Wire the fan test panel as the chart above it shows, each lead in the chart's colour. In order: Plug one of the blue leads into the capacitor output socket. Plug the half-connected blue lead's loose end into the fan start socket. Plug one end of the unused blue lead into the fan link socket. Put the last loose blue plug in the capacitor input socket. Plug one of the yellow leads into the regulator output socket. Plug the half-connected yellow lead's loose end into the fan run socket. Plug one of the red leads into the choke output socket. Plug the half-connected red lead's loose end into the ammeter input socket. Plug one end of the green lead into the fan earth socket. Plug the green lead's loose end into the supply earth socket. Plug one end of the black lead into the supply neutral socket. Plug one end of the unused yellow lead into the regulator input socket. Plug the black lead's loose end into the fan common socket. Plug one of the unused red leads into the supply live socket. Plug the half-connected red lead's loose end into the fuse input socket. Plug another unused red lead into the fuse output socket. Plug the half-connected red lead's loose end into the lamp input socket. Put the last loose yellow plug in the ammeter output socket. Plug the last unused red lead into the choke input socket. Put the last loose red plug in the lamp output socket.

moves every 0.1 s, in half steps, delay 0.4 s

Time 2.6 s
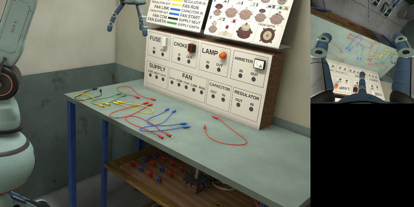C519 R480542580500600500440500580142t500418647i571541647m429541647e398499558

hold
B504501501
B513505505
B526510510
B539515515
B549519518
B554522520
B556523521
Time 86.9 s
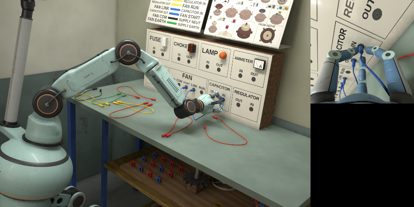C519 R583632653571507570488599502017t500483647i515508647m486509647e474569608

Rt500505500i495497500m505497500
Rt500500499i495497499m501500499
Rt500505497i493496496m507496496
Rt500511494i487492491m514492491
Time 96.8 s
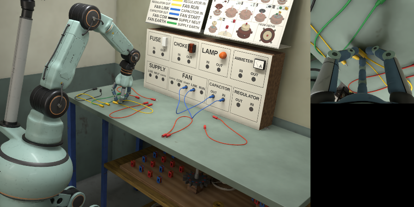C519 R461649684481598507592520467020t500482646i515509646m485510646e428539624

R498506499503500508500t500499500i496497500m504498500
Rt500499500i496497500m504498500
R499506502t500501500i499499500m501500500
R497506501t500506498i494497496m506497496
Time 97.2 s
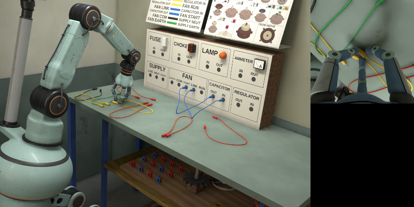C519 R461649684480598508592522467018t500482647i514508647m486508646e428539624

R497504501t500507497i492496495m508496495
R497500501t500505498i493496496m507497496
R500492500t500505498m507496496
R500484500t500506498i492495496m508496496
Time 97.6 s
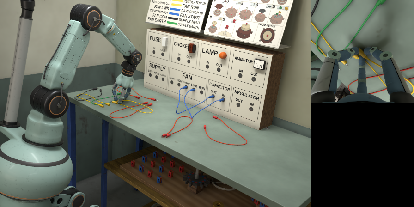C519 R461649684477597509591525468014t500482646i512506647m487507647e429539624

R500478500t500506498i491495495m509495496
R500474500t500505498i490495494m510496495
R498478499t500505498i489495494m511495495
Rt500506497i488495493m511495494
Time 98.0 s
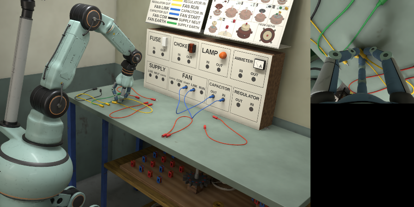C519 R461648684477597509591525468010t500486645i511505646m489506645e429539624

Rt500507497i487495493m512494493
Ri487494492m513494492
Rm513494493
R503488499499504502500i487494493
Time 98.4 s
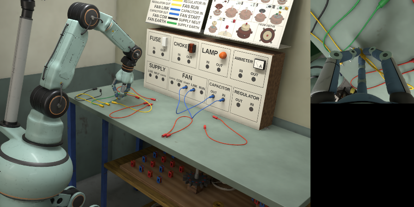C519 R461644684477597509591525468008t500487645i510504645m489505645e427538622

R506468496502512505500i487495493m512495493
R517438483507530512500
R534406465514554522500
R551378449520576527500
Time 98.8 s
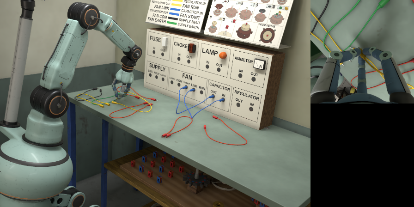C519 R461643684477597509591525467007t500488645i510504645m490504645e427538622

R559368439526588525500
R563362437523596517500
R564358435517600510500
R563358437510600502500
